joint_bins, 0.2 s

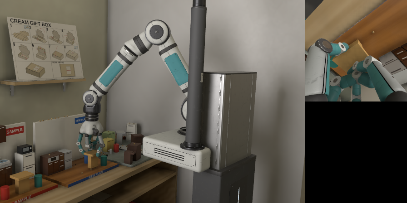R joints -33 22 118 -1 39 24, 447 252 96, 1 0 -100, 99 16 1, 51, tips 0 -38 147, -14 4 121, 17 26 148, -18 26 148, 20 7 92. Torso joints 636. Base. Camera -687 1110 534, 66 -74 -14, -74 -67 3

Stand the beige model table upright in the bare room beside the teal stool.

126 128 129 121 126 137 59 128 128 128 128 128 128 128 128 128 128 128 128 128 128 128 128 128 128 128
